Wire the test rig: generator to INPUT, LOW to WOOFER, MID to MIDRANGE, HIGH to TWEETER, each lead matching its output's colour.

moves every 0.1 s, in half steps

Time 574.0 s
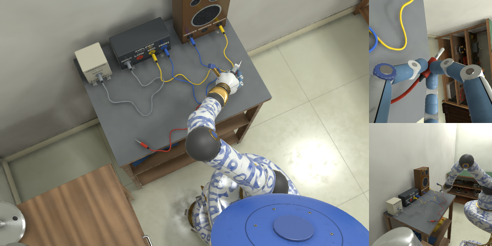C574 R549869418538555574589457486007t500487645i506504642m489509646e513773320

R465510557499464503500t500506498m505493497
R463510558499462503500
R465510557499462503500
R466512559497464503500
R468514560495464504500i499500500m506492496
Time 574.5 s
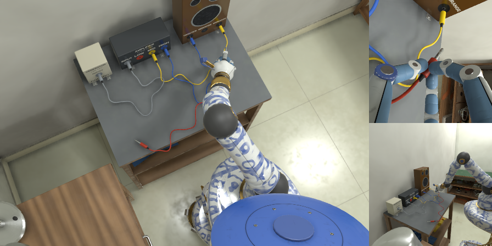C574 R539872434511556582589458517006t500487646i506503642m489509646e526770337

R470516559494462502500
R470516559494462502500
R474516554494464502500
R478516546494464502500
R484514538494462502500
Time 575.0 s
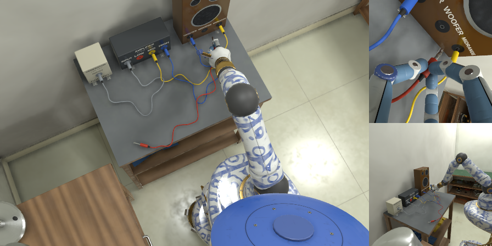C574 R530876448484561578578459548006t500487646i505503642m489509646e543773353

R489510534494464502500t500506497m505491496
R492506526494470502500
R496504518496476501500
R500502511498486501500
hold
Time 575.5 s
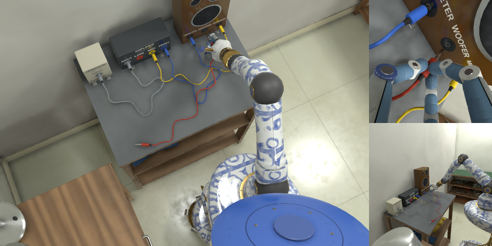C574 R528879454467564569564461566006t500487646i505503642m489508646e560776361

Rt500504498i502501501m502493498
Rt500502499i505503503m500496499
hold
Rm502497499
Ri501500500m503497498
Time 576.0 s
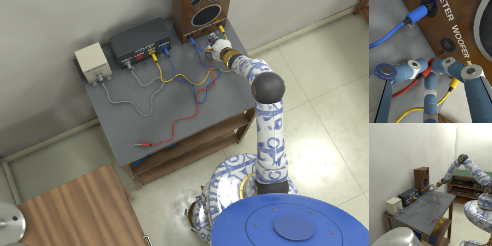C574 R528879454466564569564461567011t500487646i509506645m486508647e561776361

R497498503t500504498i498499499m506496497
R493496509m506495497
R491496512t500505498i497498499m506495497
R493496509
R496496506
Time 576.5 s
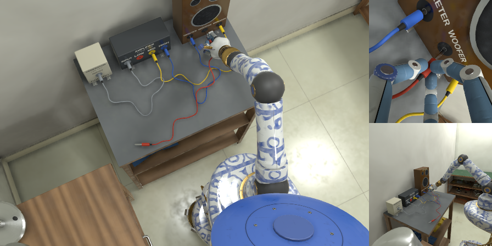C574 R526878456466564569564461567008t500487646i507504644m488508646e561776362

R497498503
hold
hold
hold
R501500502
R501502504
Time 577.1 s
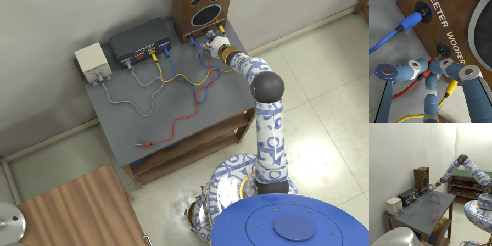C574 R526878457466564569564461567007t500487646i506503643m488508646e561777362

R501502504
R501502504
R497502510497500499500
R495500515
R495498517497498499500
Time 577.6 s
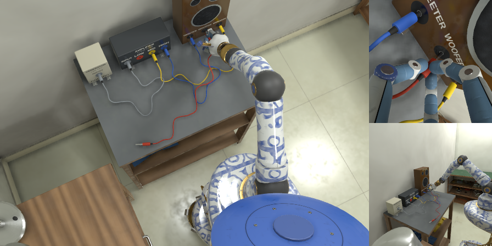C574 R525878460467565568563462567007t500487646i506503643m488508646e561778364

R493498515
R496498512m506495497
Rt500506497i498499499m508494496
Rt500508496i496498498m510494495
Rt500509495i495497497m512493494
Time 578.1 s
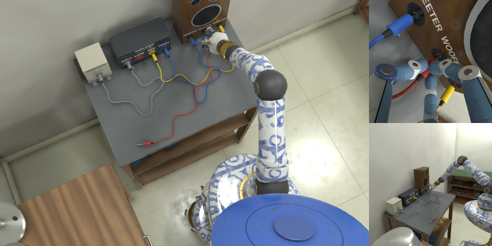C574 R525878461466566567563462568006t500488645i505503643m488508646e563780365

Rt500510495i495497496m513492493
R498500501501500502500t500506497i497498498m508495496
R498502501506500504500t500501500i500500501m501499500e480500497
R499502498513500506500t500499500i502501501m499500500e466500495
R500502494518500509500t500498500m498500500
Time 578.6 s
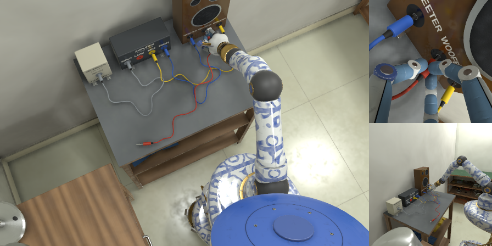C574 R524878461464560571564460566008t500487646i505503643m486509647e560780364

R505502490523502511500t500498499i503502500m498501499
R510504486523502511500t500497500i503502500
R511506483523502511500
R510508481523502511500t500499500i502501500m499500500
R509510482525500510500t500499500i505503502
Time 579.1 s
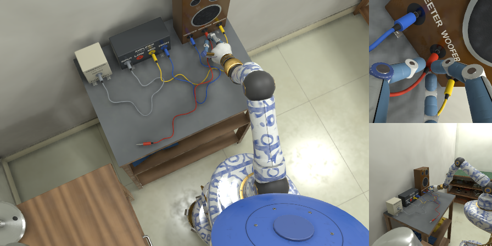C574 R526879457460539583569454556014t500484645i509505643m485510646e555783366

R510512481525500510500t500499501i506503503
R511512483523502511500t500498501i506503503
R508510487520502510500i504502502
R506508492516500509500
hold
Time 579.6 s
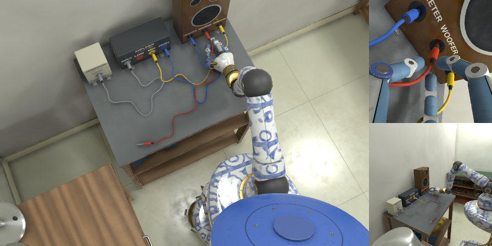C574 R529881454458520588574451546020t500482646i515509646m485509646e556792371

R499500498503500501500
hold
hold
hold
R498502505t500501500i499500500
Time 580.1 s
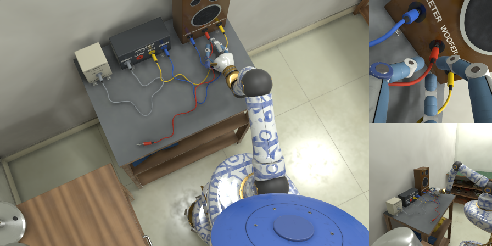C574 R529881454458520589574451546020t500482646i515509646m485509646e556792372

R497502510t500504500i496498500m503498500
R496502508
Rt500504500i496498500
Rt500504500i496498500m503498500
Rt500504500i496498500m503498500
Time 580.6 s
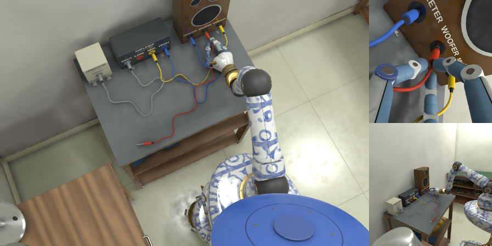C574 R528882455458520589574451546009t500488646i510506647m488507646e556793372

Rt500504500i496497500m503498500
R500498500t500504500i500499500m503498500
Rt500504500i501500499m503498500
R501496502t500505500m504498500
R499496503t500505500m504498500
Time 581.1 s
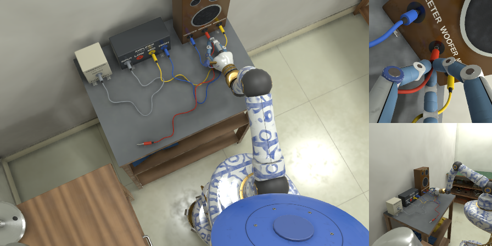C574 R528881455458520588574451546003t500493647i510506646m492505647e556793372

R499496503t500505500m504497500
R498498507t500500499m505497499
R496498512t500503499i499499500m502498499e489504500
R493498515t500508496i493496497m508494495e489504500
R490498519t500510496i492496496m509495495
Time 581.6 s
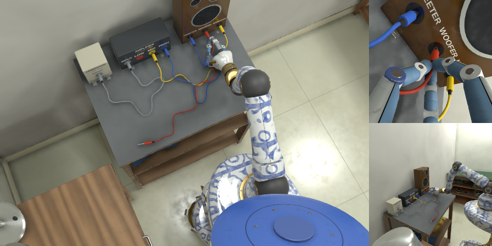C574 R527881456458520588574451546001t500494647i510505646m494504647e554793372

R491498522t500509495i491496495m510494494
R488498526t500510495i490495495m511494494
R485498531t500511494m512493493
R484498533t500512494i488494495
R487498530t500513494i487494494m514492492
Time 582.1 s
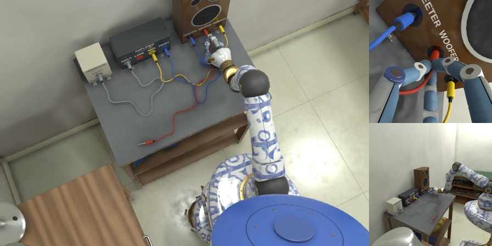C574 R526881459458520588574451546000t500493647i510505645m494503646e554794372

R490496525t500514493i486493493m515492491
Rt500515492i485493492m516491490
Rt500516491i484492491m517491489
Rt500517491m518490488
Rt500517490i483491489m519489487
R491496522t500518490i482490489
R496496512t500519489i481490488m520488486
R502496499t500520489i480489487m521488485
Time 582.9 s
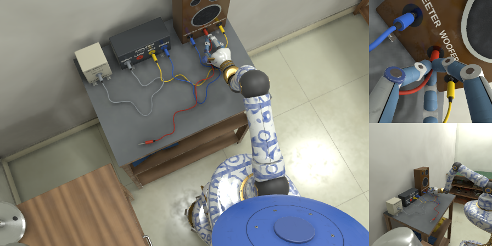C574 R526881459458520588574451546000t500494647i510505645m494503646e554794372

R506496492t500521488i479489486m522487484
R507496489t500521487i478488485m523487482
hold
R504498494t500517490i483491489m518489487
Rt500513493i488494494m513492492
Rt500508496i493497497m508495496
Rm507496496
hold
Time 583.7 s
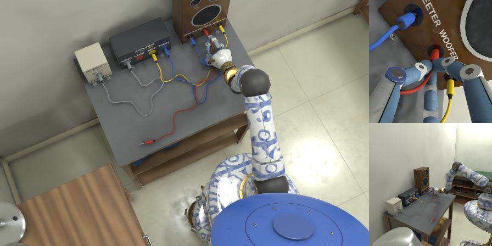C574 R526881458458520588574451546000t500494647i510505646m494504647e554793372

Rt500505497i495498497m505497496
Rt500496498i501501499m498501498
R505498496t500487500i507505501m490506500
Rt500486500i508506501m488507501
Rt500488500m490506501
Rt500495499m495503500
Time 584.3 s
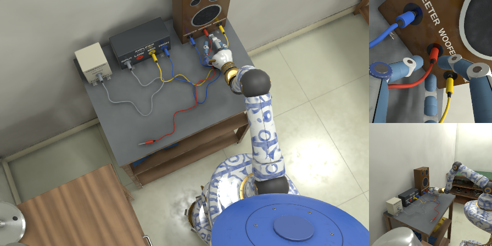C574 R527881457458520588574451546025t500479647i518511647m482510647e555793372

Rt500499500
Ri501500500
R502494493
R503488484
R500482470497496499500
R495478455497490497500
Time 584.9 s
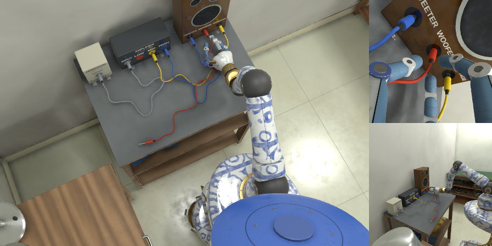C574 R527879453457521588573451548027t500479647i519511647m481511646e555790370

R488476443495486498500
R478478431492482496500
R467480420492478496500
R462482412492478494500
R458486411492478494500e487460464
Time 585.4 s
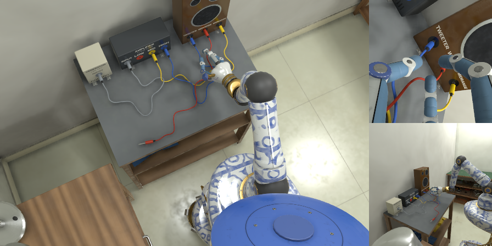C574 R520873433444528578562452562027t500479647i519511647m481511646e556778362

R455488410492478494500
R453492409492478494500
R451494409494478494500
R450494412494478494500
R448496412493478492500
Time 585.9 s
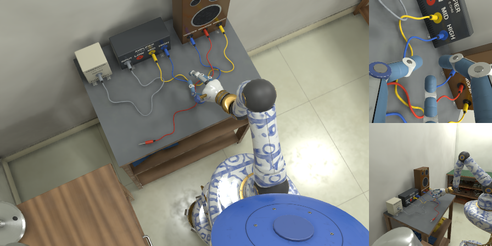C574 R507871408432536564546453575027t500479647i519511647m481511646e552769353

R448498412493478492500
R446500415493478492500
R446502415493478492500
R446504415494478494500
R461504438496484495500
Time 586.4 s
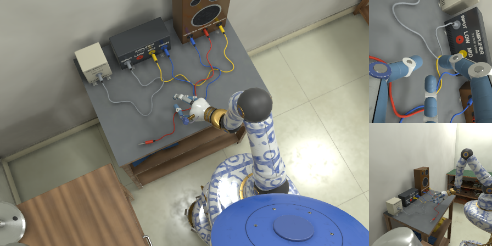C574 R493872384424545547526455585027t500479647i519511647m481511646e548764344

R482500474
R496500495
hold
hold
R489502487497496499500
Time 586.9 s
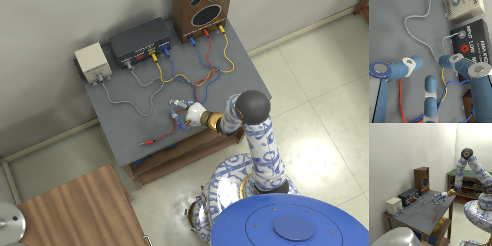C574 R490872380423547544523456587027t500479647i519511647m481511646e547763343

R486502484497494499500
R492500490499496498500e491498493
hold
hold
R500500500
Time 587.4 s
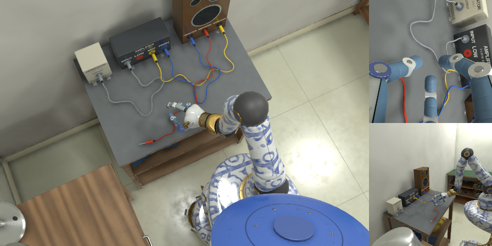C574 R488873378423548542520456588027t500479647i519511647m481511646e545763342

R494500489499492498500
R488498477499482496500
R483498464498474494500
R476498451497470492500
R468502435497468492500
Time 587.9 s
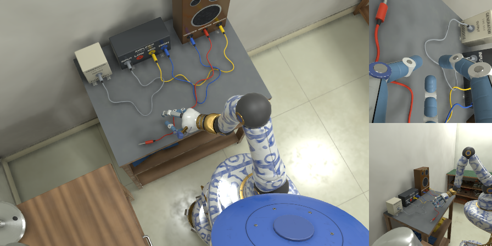C574 R484873368418552525500457590027t500479647i519511647m481511646e546761340

R462508424497468492500
R463516426497468492500
R464524434497468492500
R468532452499468492500
R474536469499468492500
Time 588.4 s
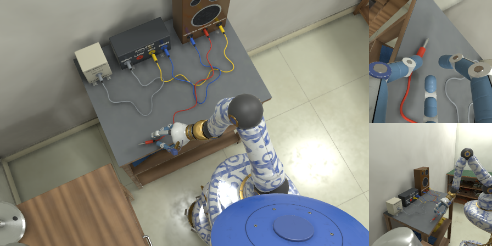C574 R474879350419559500470459586027t500479647i519511647m481511646e542763340

R479532484500474494500
R487524494501480496500
R495512498
hold
R501500502
hold
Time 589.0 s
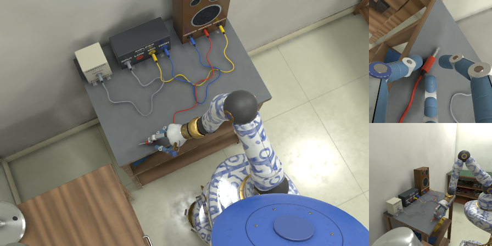C574 R472884348421561490459460582027t500479647i519511647m481511646e539767344

R498500501
R489506504499496498500
R479512507499492498500
R480518509498492501500
R487520507498494501500
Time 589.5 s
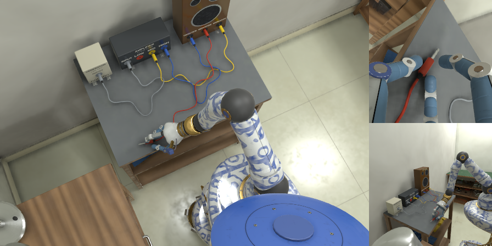C574 R469886349422561487455461580027t500479647i519511647m481511646e537771347

R494514502
hold
hold
Rt500499500
Rt500503500i497498500m502498500
R498504501t500505500i495497500m504497500
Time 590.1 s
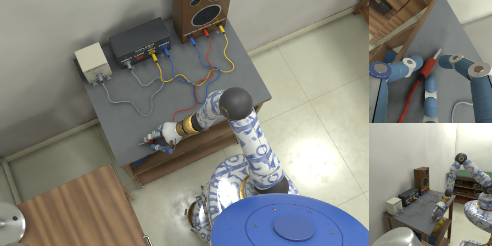C574 R467888350422561485454461580026t500480646i519511647m482511646e536772349

R500506500e490504497
R500508500t500505500i495497499m503497500e490504497
Rm503497500e494504502
Rt500499500i498499499m500498500
R499502503t500501498i495497497m504495497
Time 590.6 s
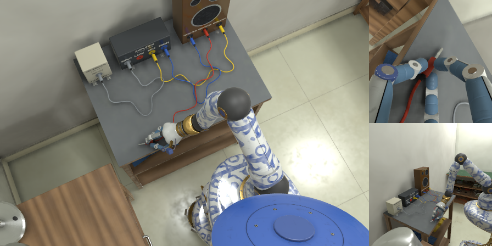C574 R467889350422561485454461580012t500487646i512507646m487510646e535773349

R499494503t500505497i492495495m507493495
R501486502
R502474499t500504499i497499499m504495498
R502468499t500502500i503502502m501497499
R504466501t500501500m500497500
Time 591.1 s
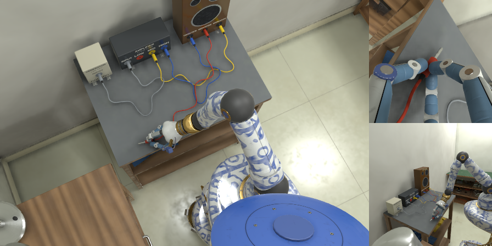C574 R467885350422561485454461580007t500487646i505503642m488509646e538769346

R505468502i503502502
R505476502t500503499m502497499
R504484501
hold
R500498500i499499500m504497498
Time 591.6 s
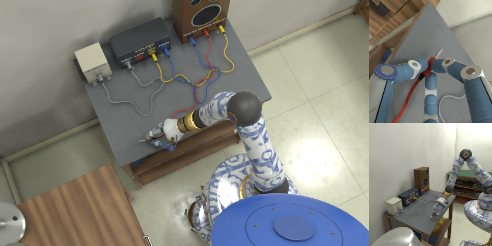C574 R469879350422561485454461580010t500487646i509505645m487509646e541765342

hold
hold
R501492504500508506500
R501486508498516513500
R502482516498522518500
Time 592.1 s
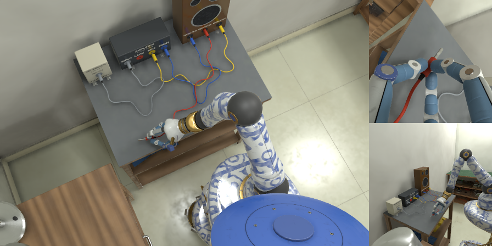C574 R469877351419557489461460583009t500487646i508504644m488509646e541765343

R501478525499526522500
R501476538501528521500
R500478549501530521500
R499482556502530518500
R496484561503528516500t500503499m504496498
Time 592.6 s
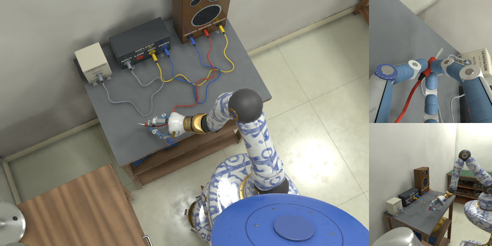C574 R468871363410541512491455589009t500487646i508504644m488509646e542767345

R495488563503528514500t500504498i498499499m505495497
R496490565504528511500t500505498m506495497
R495494563503530509500t500506497i497498498e482512504
R495496563502530506500i497498498m507494496
R493498564503528503500t500506497i497498498m507493496
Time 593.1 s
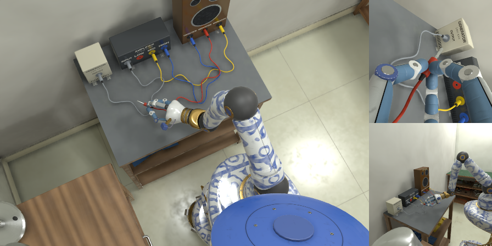C574 R467868382413532537519453586006t500488646i505503643m488509646e539770348

R493500564502528499500
R491504565499530496500i498499499
R489504565496530495500
R489506565495530493500
R490510563494530489500
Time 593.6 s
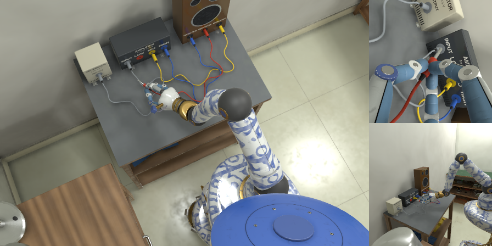C574 R465869399425534557539453580005t500488646i505503643m489509646e535772348

R489514563492528488500
R488516562489528487500
R488518555486530486500
R486518545485530486500m506492495
R487518534483530487500
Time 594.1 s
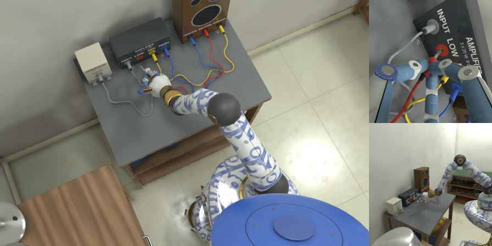C574 R463874416447548570554456571005t500488646i505502643m489509646e527775345

R489516527481528488500
R489514517483524489500
R493510509487518492500
R495504504
R498500501t500505498i500501500m505493497
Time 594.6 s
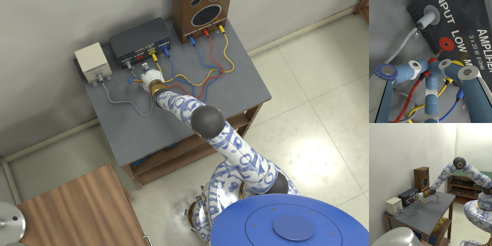C574 R461878421467562571565461565005t500488646i505502643m488508645e516779337

Rt500504498i502502501m503494498
hold
Rt500502499i503502502m501495499
R498498505t500504498i501500500m503494497
R494496508i499499499m504494497
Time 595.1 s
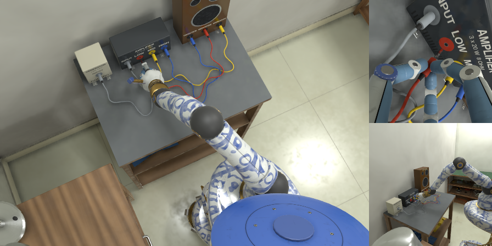C574 R460878422467562571565460565008t500487646i507504644m487508646e516779336

R493494511m506494497
R493494511
R494496506
hold
hold
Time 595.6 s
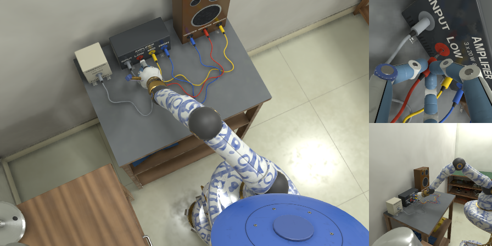C574 R459877424467562571565460565007t500487646i506503643m488508646e515780336

hold
R503502503
R504504505
R504506505
R502504506
R497502510501502502500
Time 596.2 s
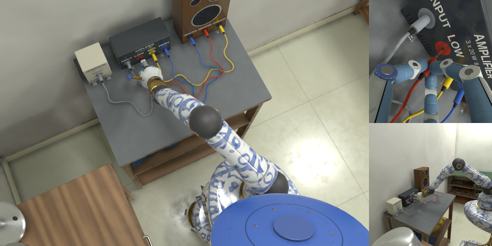C574 R459878425467562571565460565007t500487646i506503643m488508646e515781337

R494502513503502501500
R493500515503502501500
R493500515
R495500510
Rt500506497i498499499m507495496
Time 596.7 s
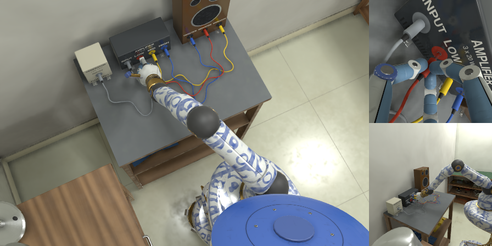C574 R458878428467561572566460564007t500487646i506503643m487507646e513783338

Rt500508497i497498499m509495495
Rt500509496i495497498m511494494
R500500506503500501500t500507497i497498498m508495496
R499500504505500502500t500502499i499500499m503498499
R501502504510500505500t500499500i501501500m499500500
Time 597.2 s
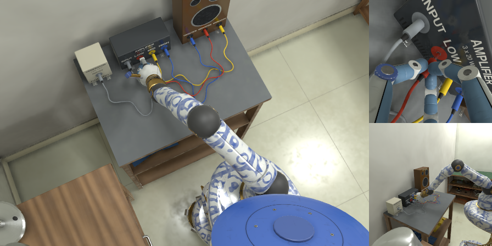C574 R458878428467560573567460563005t500487646i504502642m487508646e514783339

R504502499518500509500t500498500i502501500m499500500
R506504492523500511500t500498500i503502501m498501500
R507506483526498512500t500498500i503502501m498501500
R510508480527498511500
R511512477526498512500t500498500i505502501
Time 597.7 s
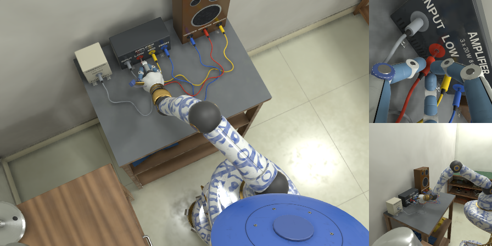C574 R460879425462540583570454554012t500484646i507505643m485509646e514786343

R510512475526498512500i506503502
R510512480523498511500i506503502
R507512485520498510500t500499500i505503502e474538499
R504506492513500506500t500499501
R501502497i502501501
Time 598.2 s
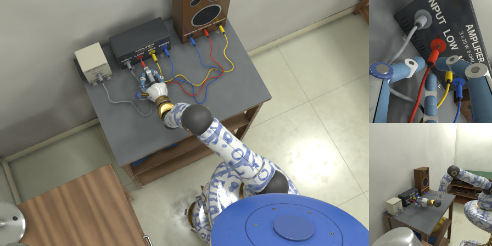C574 R461881421458520588574451547019t500482646i514508645m484509646e509794343

hold
hold
R502502499
R501506497
R503506497
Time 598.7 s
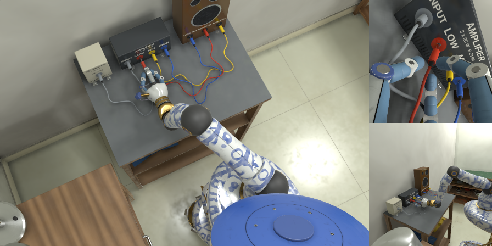C574 R462882421458520589574451546020t500482647i515509646m484509646e509795343

R503506497
hold
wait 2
Rt500506500i497498501m504498501
R500500500
Rt500506500i496498500m504497500
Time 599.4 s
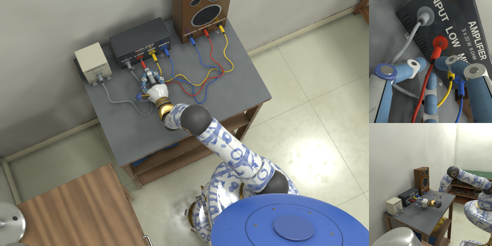C574 R462883420458520589574451546014t500486647i514508647m487508647e509795343

Rt500506500i495497500m506496500
Rt500506500i495497500
Rt500506500i495497500m505497500
Rt500506499i495497499m506496499
Rt500507499i494496499m507496499
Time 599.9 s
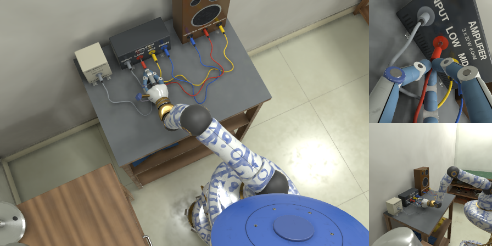C574 R462883420458520589574451546003t500492648i509505648m491505648e509795343

Rt500503499i493496499m503498499
Ri493496498
Rt500509495i491495494m510494494
Rt500519489i479488485m523487484
Rt500528482i469483474m532481473
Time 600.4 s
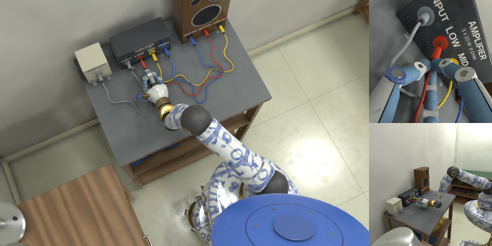C574 R462883420458520589574451546001t500493648i507504648m492505649e509795343

Rt500530480i467481470m536479469
Ri468482471m535479469
Rt500524485i474485479m529482477
Rt500518490i481489486m522486485
Rt500516491i483490488m520487487
R500498500
hold
R501496502
